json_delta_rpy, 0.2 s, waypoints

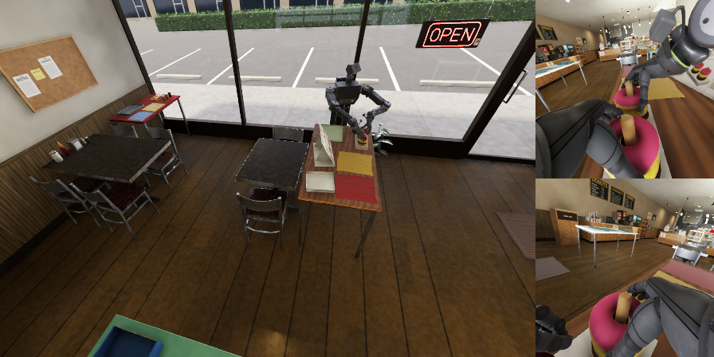R 720 37 113, 0 53 -85, 99 12 7, 81, tips 13 -18 99, 17 95 102, 4 96 102, -11 97 98, -23 93 82. L 605 73 114, 12 -52 -84, -99 -11 -7, 81, tips 13 18 99, 17 -93 102, 3 -97 101, -11 -97 98, -23 -92 83. Base. Camera 2729 -892 1401, -75 -4 -67, 1 100 -6

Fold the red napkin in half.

{"right": {"position": {"x": -0.3, "y": -0.4, "z": 5.8}, "thumb": {"thumb_x": -0.3, "thumb_y": 0.0, "thumb_z": 0.0}, "index": {"index_x": 0.1, "index_y": 3.7, "index_z": -2.0}, "middle": {"middle_x": 0.1, "middle_y": 0.2, "middle_z": 0.0}, "ring": {"ring_x": 0.1, "ring_y": 0.2, "ring_z": -0.4}, "little": {"little_x": -0.8, "little_y": 2.3, "little_z": -2.2}}, "left": {"position": {"x": -0.1, "y": 0.1, "z": 6.2}, "grip": 0.99, "thumb": {"thumb_x": 0.0, "thumb_y": 0.2, "thumb_z": -0.1}, "index": {"index_x": 0.1, "index_y": -3.2, "index_z": -2.7}, "middle": {"middle_x": 0.0, "middle_y": 0.2, "middle_z": -0.2}, "ring": {"ring_x": 0.1, "ring_y": -0.2, "ring_z": -0.1}, "little": {"little_x": -0.5, "little_y": -2.3, "little_z": -2.1}}, "base": {"forward": 0.1, "left": 0.1, "turn_left": 0.0}}
